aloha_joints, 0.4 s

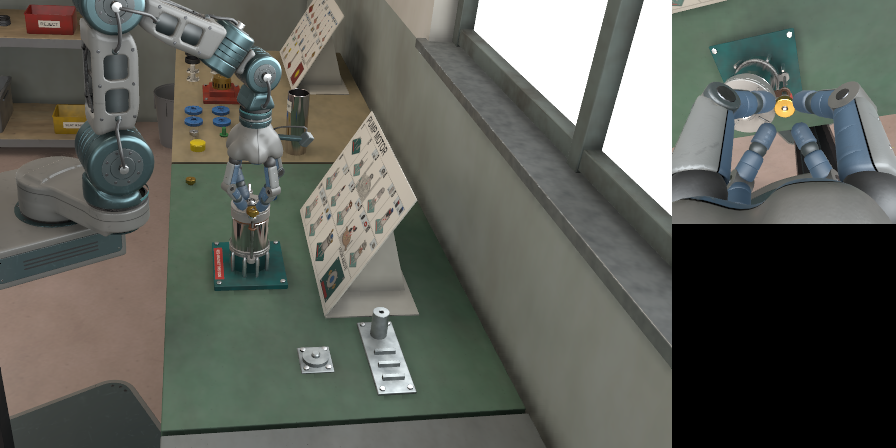R joints 70 -61 -6 132 0 54 165, 373 -195 197, 0 0 -100, -99 -11 0, 32, tips 0 -26 157, 26 0 157, 0 25 158, -26 0 157. Torso joints 580. Base. Camera -338 -1310 919, 55 66 -50, 80 -60 8
[1.227, -1.072, -0.112, 2.306, -0.006, 0.948, 2.880, 0.20, 0.000, -0.026, 0.157, 0.026, 0.000, 0.157, 0.000, 0.025, 0.158, -0.026, 0.000, 0.157, 0.580, 0.000, 0.000, 0.000]

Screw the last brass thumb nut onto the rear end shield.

[1.140, -1.163, -0.181, 2.293, -0.005, 1.033, 2.737, 0.20, 0.000, -0.026, 0.157, 0.026, 0.000, 0.157, 0.000, 0.025, 0.157, -0.025, 0.000, 0.158, 0.580, 0.000, 0.000, 0.000]
